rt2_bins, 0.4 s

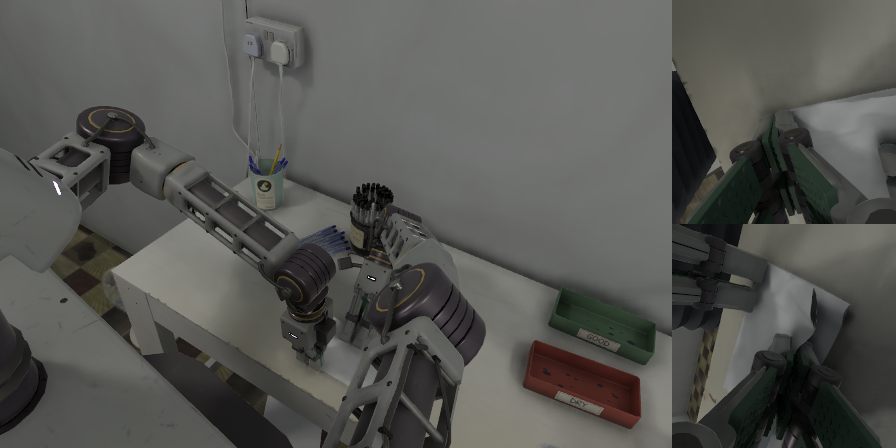R 517 30 20, -71 -13 -70, 69 12 -72, 1. L 427 64 18, 6 1 -100, 99 11 7, 0. Camera 30 -288 770, 61 47 -63, 63 -77 4

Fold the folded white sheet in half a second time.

0 128 128 131 128 128 128 255 128 128 125 128 128 128 255
